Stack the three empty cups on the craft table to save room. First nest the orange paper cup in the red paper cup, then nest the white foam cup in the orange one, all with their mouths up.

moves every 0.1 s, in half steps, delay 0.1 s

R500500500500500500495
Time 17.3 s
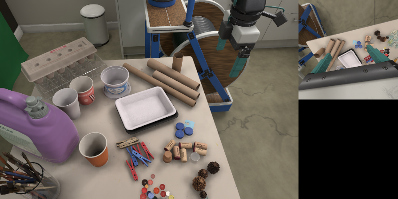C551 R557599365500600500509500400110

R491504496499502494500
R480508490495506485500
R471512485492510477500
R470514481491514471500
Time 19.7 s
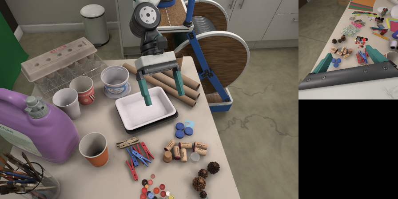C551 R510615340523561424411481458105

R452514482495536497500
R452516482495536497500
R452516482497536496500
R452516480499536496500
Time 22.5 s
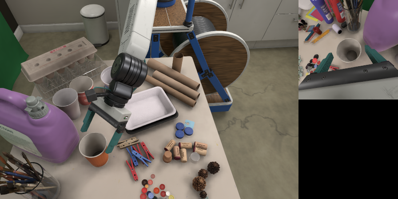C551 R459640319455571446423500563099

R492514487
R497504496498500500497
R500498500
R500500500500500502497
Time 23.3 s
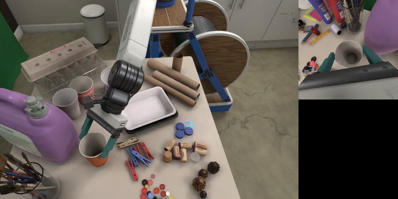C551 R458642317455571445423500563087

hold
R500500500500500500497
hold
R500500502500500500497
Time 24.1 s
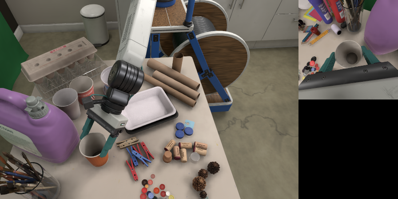C551 R458642317455571445423500563078

R500500500500500500497
hold
hold
R500482500
R500460500500500500497
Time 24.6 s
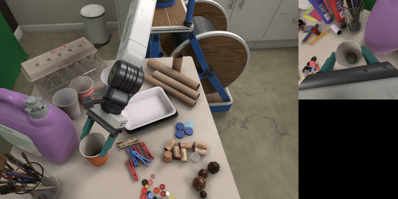C551 R458642317455571446423500563076

R500434500
R500418502
R499404508
R497400517500500500497
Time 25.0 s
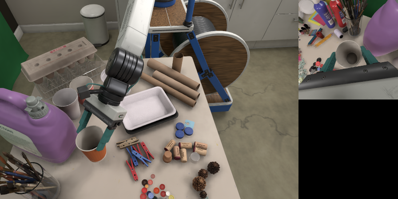C551 R458626318455571445423500563074

R493410540
R489428563500502500500
R485454584
R481480597502502500497
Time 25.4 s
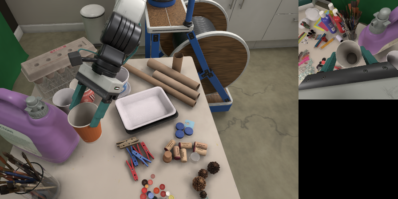C551 R456609328455570445423500564073

R476496600
R472504599
R465508598
R461508597
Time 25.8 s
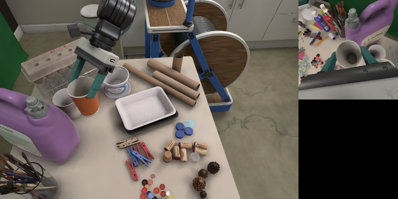C551 R451608350454570446423500564071

R459508595500502500497
R456508594
R455510586
R457510577
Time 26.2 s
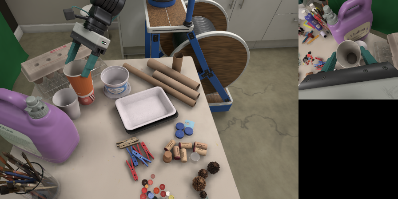C551 R441610370454570446424500565070

R467506561
R475504543502502500500
R488502521
R497502507
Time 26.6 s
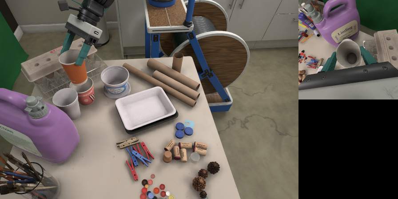C551 R435611382454571446424500565070

hold
hold
R500514500
R500532500
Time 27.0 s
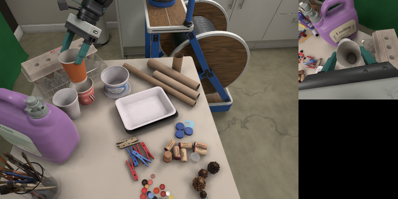C551 R435612383454571447424500565070

R500548500
R500558500
R500566500
R500564500
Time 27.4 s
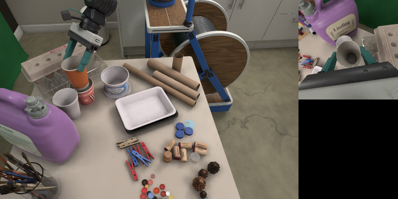C551 R434623382454571447424500565070

R500560500
R500554500
R500542500
R502530500
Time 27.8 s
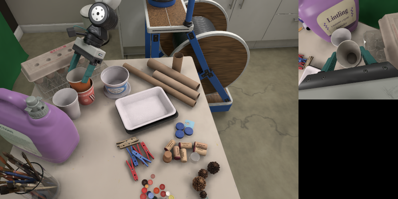C551 R434636382454571447424500565070

R502520500
R500516500
hold
R500502500
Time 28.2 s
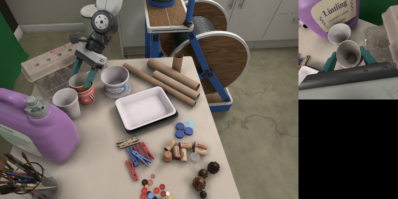C551 R435640382454571447424500565070

hold
hold
R500500502500500500535
hold
hold
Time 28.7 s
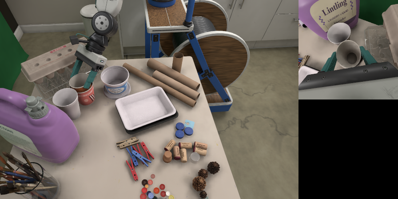C551 R435641383454571447424500565070

hold
hold
hold
R500492500498500500500
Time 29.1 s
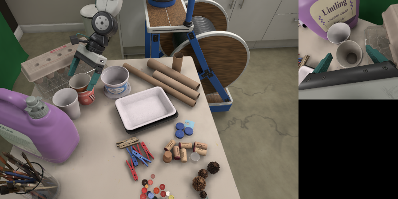C551 R435640383454571447424500565105

R502478502
R503462504498500500500
R505452505498500502500
R502454498498500502504
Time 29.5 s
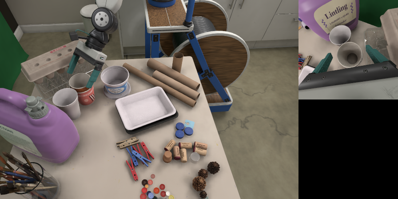C551 R435634383453570446424500565105

R496468480
R489488463502500498500
R485506450506500497500
R485516452506500497500
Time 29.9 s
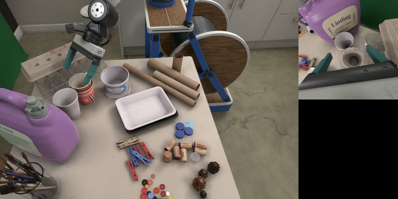C551 R434629377453570446424500566109

R489516461504500497500
R494510477502500498500
R498504490
hold
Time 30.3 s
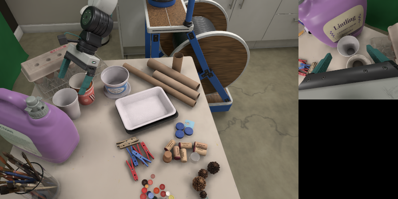C551 R432632370455573448425500566109

hold
hold
R490512492500500500497
R482526481500500500496
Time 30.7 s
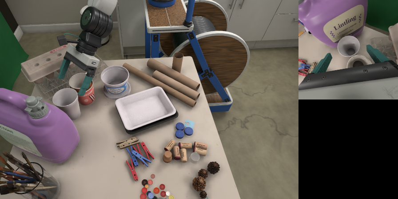C551 R431633369455573448424500566109

R479536475
R479534473
R480532477
R487522484500500500497
